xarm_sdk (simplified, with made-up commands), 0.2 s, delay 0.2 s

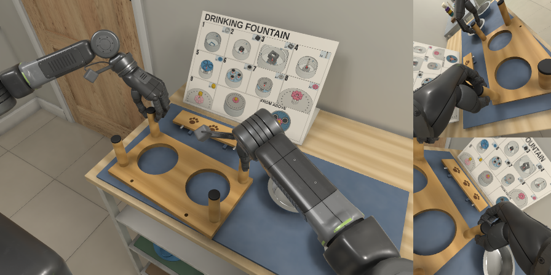R 522 -157 103, -1 0 -100, 92 39 -1, 20, tips 14 29 124, 21 65 125, 4 63 124, -13 60 121, -27 62 109. L 544 144 103, 0 0 -100, -16 99 0, 18, tips 16 -31 124, 21 -65 125, 4 -63 125, -13 -60 122, -27 -62 109. Base. Camera 64 -334 681, 59 37 -71, 51 -86 -2
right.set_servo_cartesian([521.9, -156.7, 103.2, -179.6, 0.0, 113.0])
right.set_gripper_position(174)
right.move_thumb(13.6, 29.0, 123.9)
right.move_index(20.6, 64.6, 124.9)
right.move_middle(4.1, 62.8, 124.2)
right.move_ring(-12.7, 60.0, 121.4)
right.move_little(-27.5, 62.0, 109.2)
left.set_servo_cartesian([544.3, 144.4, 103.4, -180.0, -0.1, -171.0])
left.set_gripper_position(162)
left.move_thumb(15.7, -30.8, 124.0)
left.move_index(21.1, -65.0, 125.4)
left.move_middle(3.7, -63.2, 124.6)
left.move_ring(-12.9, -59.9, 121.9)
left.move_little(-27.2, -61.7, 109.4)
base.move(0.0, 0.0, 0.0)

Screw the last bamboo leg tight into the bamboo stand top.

right.set_servo_cartesian([523.5, -155.0, 103.6, -179.6, 0.4, 70.9])
right.set_gripper_position(32)
right.move_thumb(16.1, 37.6, 121.8)
right.move_index(20.2, 60.1, 124.2)
right.move_middle(4.0, 61.5, 124.2)
right.move_little(-27.4, 62.0, 109.2)
left.set_servo_cartesian([544.4, 142.1, 104.1, -179.3, -0.1, -213.6])
left.set_gripper_position(41)
left.move_thumb(15.6, -35.6, 123.1)
left.move_index(20.5, -62.1, 124.6)
left.move_middle(4.7, -62.2, 123.6)
left.move_ring(-12.9, -59.8, 121.9)
